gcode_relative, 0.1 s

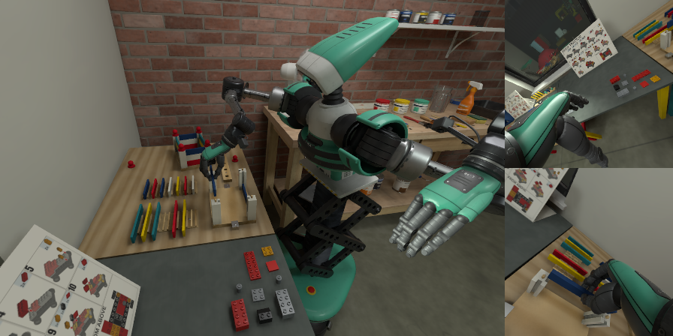R 497 -61 913, 6 -1 -100, 98 -17 6, 3, tips 15 37 124, 24 55 126, 7 55 125, -10 43 56, -22 42 51. L 232 482 1068, 0 1 -100, -100 -1 0, 96, tips 15 12 123, 21 -106 124, 4 -106 125, -13 -107 122, -28 -104 102. Base. Camera 652 649 1385, -34 -78 -52, -92 38 3

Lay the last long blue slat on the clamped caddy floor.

T1 G91 G1 X-0.3 Y0.0 Z-0.7 A0.0 B0.0 C0.0 S0.0
